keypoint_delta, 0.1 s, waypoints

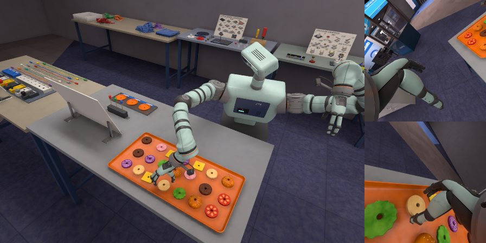R -50 744 537, 0 100 0, -98 -1 -20, 64, tips 13 1 105, 18 77 106, 3 78 105. L 570 452 601, 0 100 0, 28 0 96, 81, tips 13 10 103, 18 -89 104, 3 -90 105. Base. Camera 782, 2 61 80, 100 -4 0

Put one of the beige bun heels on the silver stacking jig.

R499507500496501500505501501t500500500i500500500m500501500 L500500500 B500500500
